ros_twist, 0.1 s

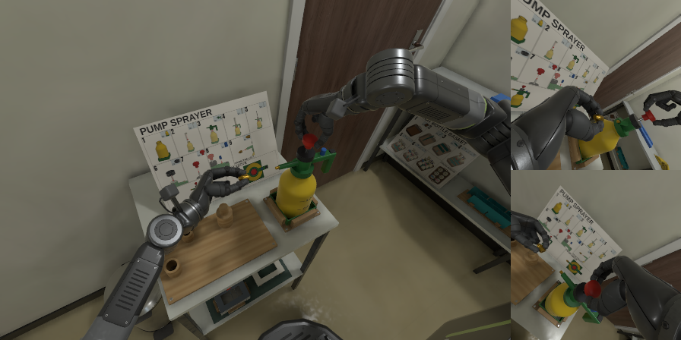R 481 -157 305, 0 0 -100, 98 19 0, 29, tips 15 24 124, 24 68 125, 6 68 125, -10 42 56, -22 42 51. L 507 14 218, -19 -98 -9, -98 18 12, 8, tips 15 -35 124, 23 -58 125, 6 -57 125, -10 -42 57, -22 -41 51. Base. Camera 165 182 703, 55 -33 -76, -48 -88 3

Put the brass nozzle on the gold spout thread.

right_twist: {linear: {x: 0.000, y: 0.000, z: 0.000}, angular: {x: 0.00, y: 0.00, z: 0.00}}
right_gripper: {position: 0.014}
right_thumb: {thumb_x: 0.000, thumb_y: 0.000, thumb_z: 0.000}
right_index: {index_x: 0.000, index_y: 0.000, index_z: 0.000}
right_middle: {middle_x: 0.000, middle_y: 0.000, middle_z: 0.000}
right_ring: {ring_x: 0.000, ring_y: 0.000, ring_z: 0.000}
right_little: {little_x: 0.000, little_y: 0.000, little_z: 0.000}
left_twist: {linear: {x: -0.002, y: -0.053, z: 0.002}, angular: {x: 0.09, y: 1.34, z: 0.03}}
left_gripper: {position: 0.000}
left_thumb: {thumb_x: 0.000, thumb_y: 0.000, thumb_z: 0.000}
left_index: {index_x: 0.000, index_y: 0.000, index_z: 0.000}
left_middle: {middle_x: 0.000, middle_y: 0.000, middle_z: 0.000}
left_ring: {ring_x: 0.000, ring_y: 0.000, ring_z: 0.000}
left_little: {little_x: 0.000, little_y: 0.000, little_z: 0.000}
cmd_vel: {linear: {x: 0.000, y: 0.000}, angular: {z: 0.00}}
